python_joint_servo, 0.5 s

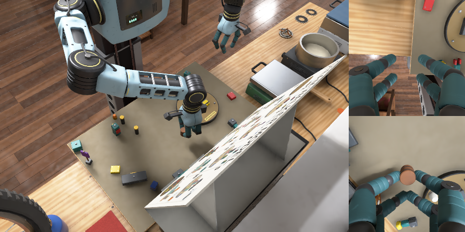R joints 96 28 -111 89 -85 72 84, 499 -110 953, 0 -1 -100, -91 41 0, 17, tips 18 -15 130, 19 17 131, -19 5 126, -19 -5 126. L joints 108 74 -106 136 -86 87 -26, 343 238 1045, 0 0 -100, 4 -100 0, 34, tips 18 25 131, 19 -25 131, -19 -25 131, -19 25 131. Torso joints 765. Base. Camera 853 -526 1796, -42 40 -81, 67 74 2
right.servo_j([1.669, 0.496, -1.941, 1.558, -1.479, 1.253, 1.459])
right.gripper.move(0.017)
right.move_thumb(0.018, -0.015, 0.130)
right.move_index(0.019, 0.017, 0.131)
right.move_middle(-0.019, 0.005, 0.126)
right.move_ring(-0.019, -0.005, 0.126)
left.servo_j([1.893, 1.284, -1.855, 2.379, -1.496, 1.525, -0.455])
left.gripper.move(0.034)
left.move_thumb(0.018, 0.025, 0.131)
left.move_index(0.019, -0.025, 0.131)
left.move_middle(-0.019, -0.025, 0.131)
left.move_ring(-0.019, 0.025, 0.131)
torso.move(0.765)
base.move(0.000, 0.000, 0.000)

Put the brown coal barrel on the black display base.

right.servo_j([1.629, 0.114, -1.887, 1.346, -1.445, 1.281, 2.175])
right.gripper.move(0.002)
right.move_thumb(0.018, 0.010, 0.117)
right.move_index(0.019, -0.021, 0.107)
right.move_middle(-0.019, -0.019, 0.110)
right.move_ring(-0.019, 0.019, 0.110)
left.servo_j([1.891, 1.286, -1.856, 2.379, -1.498, 1.523, -0.456])
